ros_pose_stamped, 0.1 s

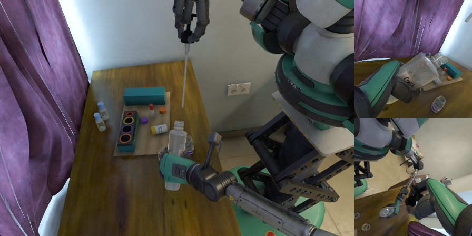R 399 -63 1247, 18 23 -96, -47 87 12, 23, tips 14 25 124, 24 63 125, 5 63 125, -10 43 56, -22 42 51. L 476 -4 906, -14 -76 -63, -94 30 -15, 11, tips 16 -23 123, 29 -54 126, 6 -43 124, -12 -48 122, -27 -63 109. Base. Camera 548 428 1508, -15 -68 -72, -96 27 -6
right_pose: {position: {x: 0.3986, y: -0.0627, z: 1.2468}, orientation: {x: -0.236, y: 0.960, z: 0.092, w: 0.116}}
right_gripper: {position: 0.0226}
right_thumb: {thumb_x: 0.0140, thumb_y: 0.0254, thumb_z: 0.1240}
right_index: {index_x: 0.0236, index_y: 0.0629, index_z: 0.1252}
right_middle: {middle_x: 0.0052, middle_y: 0.0631, middle_z: 0.1254}
right_ring: {ring_x: -0.0098, ring_y: 0.0428, ring_z: 0.0556}
right_little: {little_x: -0.0218, little_y: 0.0420, little_z: 0.0508}
left_pose: {position: {x: 0.4760, y: -0.0037, z: 0.9063}, orientation: {x: 0.509, y: -0.747, z: 0.305, w: 0.299}}
left_gripper: {position: 0.0109}
left_thumb: {thumb_x: 0.0158, thumb_y: -0.0231, thumb_z: 0.1228}
left_index: {index_x: 0.0292, index_y: -0.0545, index_z: 0.1264}
left_middle: {middle_x: 0.0057, middle_y: -0.0435, middle_z: 0.1236}
left_ring: {ring_x: -0.0121, ring_y: -0.0480, ring_z: 0.1219}
left_little: {little_x: -0.0273, little_y: -0.0629, little_z: 0.1085}
base: {forward: 0.0000, left: 0.0000, turn_left: 0.000}

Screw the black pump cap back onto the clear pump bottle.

right_pose: {position: {x: 0.3983, y: -0.0631, z: 1.2468}, orientation: {x: -0.236, y: 0.960, z: 0.093, w: 0.116}}
right_gripper: {position: 0.0076}
right_thumb: {thumb_x: 0.0165, thumb_y: 0.0512, thumb_z: 0.1152}
right_index: {index_x: 0.0214, index_y: 0.0490, index_z: 0.1202}
right_middle: {middle_x: 0.0058, middle_y: 0.0523, middle_z: 0.1212}
right_ring: {ring_x: -0.0099, ring_y: 0.0430, ring_z: 0.0553}
right_little: {little_x: -0.0215, little_y: 0.0420, little_z: 0.0509}
left_pose: {position: {x: 0.4758, y: -0.0064, z: 0.9133}, orientation: {x: 0.471, y: -0.745, z: 0.317, w: 0.352}}
left_gripper: {position: 0.0000}
left_thumb: {thumb_x: 0.0177, thumb_y: -0.0496, thumb_z: 0.1158}
left_index: {index_x: 0.0189, index_y: -0.0351, index_z: 0.1186}
left_middle: {middle_x: 0.0052, middle_y: -0.0394, middle_z: 0.1214}
left_ring: {ring_x: -0.0115, ring_y: -0.0440, ring_z: 0.1202}
left_little: {little_x: -0.0269, little_y: -0.0627, little_z: 0.1085}
base: {forward: 0.0000, left: 0.0002, turn_left: 0.000}
